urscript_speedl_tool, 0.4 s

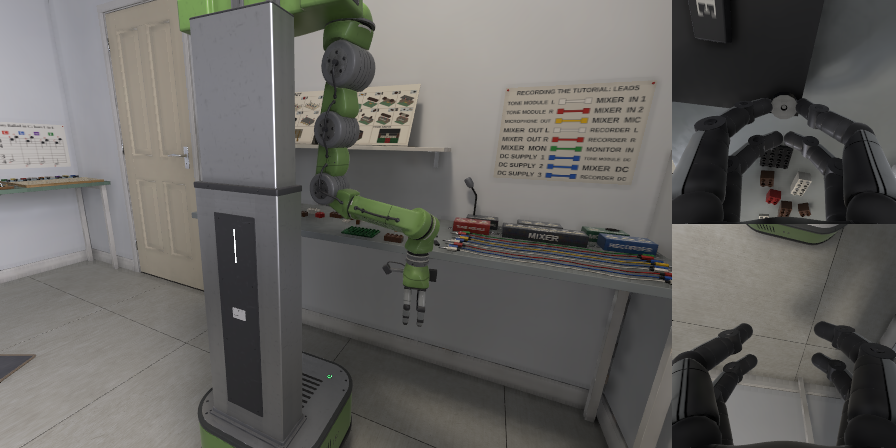R 223 447 781, 0 100 0, 23 0 97, 60, tips 18 -38 147, 18 38 147, -18 38 147, -18 -38 147. L -335 240 1552, 7 100 -3, 34 0 94, 21, tips 19 18 146, 18 -19 147, -18 -8 143, -18 8 143. Base. Camera 1107, 1 24 97, 100 -2 0

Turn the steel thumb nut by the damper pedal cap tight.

speedl(in_tool([0.000, 0.000, 0.000, 0.00, 0.00, 0.00]), a=5) # right
rq_move(134) # right
set_thumb([0.000, 0.000, 0.000]) # right
set_index([0.000, 0.000, 0.000]) # right
set_middle([0.000, 0.000, 0.000]) # right
set_ring([0.000, 0.000, 0.000]) # right
speedl(in_tool([0.015, -0.036, -0.001, 0.15, 0.00, 2.12]), a=5) # left
rq_move(243) # left
set_thumb([-0.002, 0.006, 0.001]) # left
set_index([0.003, -0.007, 0.005]) # left
set_middle([0.000, -0.007, 0.002]) # left
set_ring([0.000, 0.007, 0.002]) # left
set_base([0.000, 0.000, 0.000])
